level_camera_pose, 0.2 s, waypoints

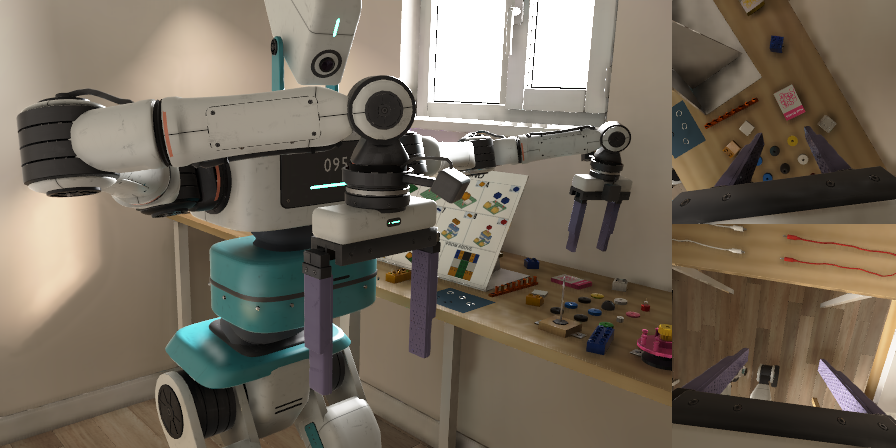R 42 282 623, 0 100 0, -77 0 -64, 128. L 591 365 1458, -9 99 12, 95 5 30, 75. Base. Camera 480, 0 21 98, 100 -1 0
R510570406500600500423500436128 L648591615491599512595505530075 B500500500

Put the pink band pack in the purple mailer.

L648593624488597519587502549075
